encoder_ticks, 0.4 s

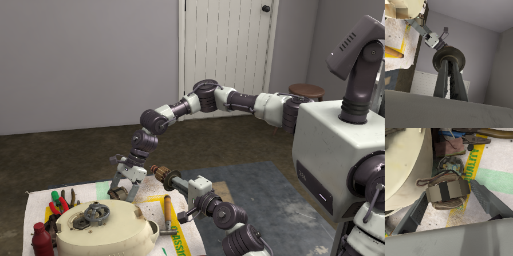R joints 85 57 -102 80 -42 3 -93, 640 -361 39, 47 24 -85, 45 -89 -1, 95. L joints 28 11 -48 119 -20 -31 -51, 480 -174 217, 49 -87 -1, 1 0 100, 7. Torso joints 480. Camera 657 718 828, -23 -87 -43, -97 24 2
3015,2702,889,2957,1575,2079,991,95,2368,2172,1502,3396,1824,1692,1467,7,480

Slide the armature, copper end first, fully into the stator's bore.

3007,2696,889,2950,1584,2076,990,95,2365,2171,1503,3396,1828,1697,1462,0,481
